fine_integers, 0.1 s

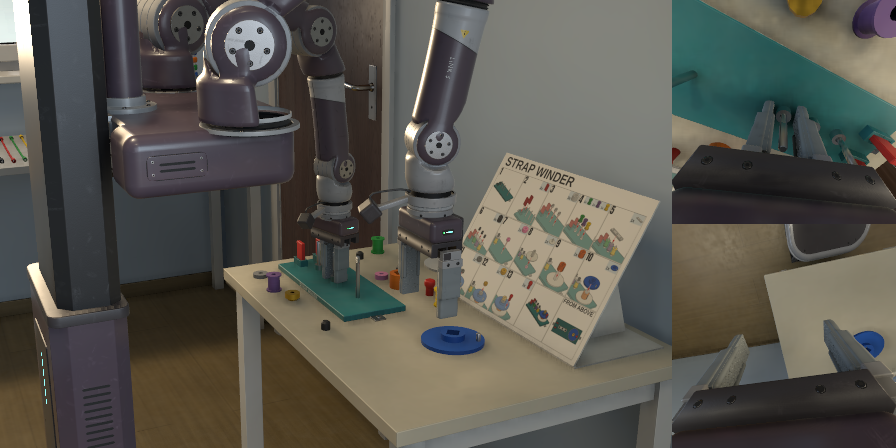R 295 -257 171, 0 0 -100, 0 100 0, 94. L 401 286 14, 0 0 -100, -26 97 0, 26. Base. Camera -325 -1292 629, 40 87 -28, 91 -42 0
29494,-25738,17123,-2,-31395,-31,9400,40099,28593,1428,4137,-31109,60,2649,0,0,0

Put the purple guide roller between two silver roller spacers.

29482,-25758,17125,-1,-31390,-34,9400,40107,28518,2508,4135,-31109,54,2649,5,1,0
